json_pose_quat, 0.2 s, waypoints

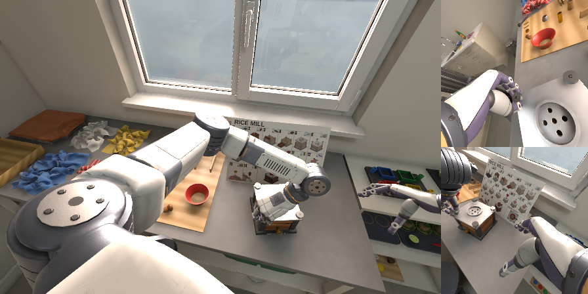R 633 -102 223, -35 26 -90, 61 79 0, 96, tips 15 -12 123, 21 106 124, 4 106 125, -13 107 122, -28 104 102. L 443 152 131, 0 0 -100, 81 -58 0, 17, tips 16 -30 124, 24 -62 126, 6 -62 125, -10 -43 56, -22 -42 51. Base. Camera 111 55 753, 53 49 -69, 68 -74 0
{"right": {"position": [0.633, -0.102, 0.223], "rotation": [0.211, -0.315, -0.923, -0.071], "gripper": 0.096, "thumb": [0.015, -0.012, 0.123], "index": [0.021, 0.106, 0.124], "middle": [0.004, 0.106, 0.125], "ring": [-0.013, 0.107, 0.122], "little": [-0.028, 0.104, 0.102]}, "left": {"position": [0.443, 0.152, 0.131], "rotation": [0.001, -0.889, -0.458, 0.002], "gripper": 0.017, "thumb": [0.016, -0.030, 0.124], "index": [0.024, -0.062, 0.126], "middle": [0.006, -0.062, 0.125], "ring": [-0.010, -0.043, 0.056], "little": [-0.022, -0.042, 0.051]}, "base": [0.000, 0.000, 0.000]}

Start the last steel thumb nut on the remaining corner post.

{"right": {"position": [0.632, -0.102, 0.223]}, "left": {"position": [0.443, 0.151, 0.132], "rotation": [-0.001, -0.889, -0.459, 0.001], "gripper": 0.002, "thumb": [0.016, -0.041, 0.121], "index": [0.023, -0.056, 0.124], "middle": [0.006, -0.057, 0.123]}}
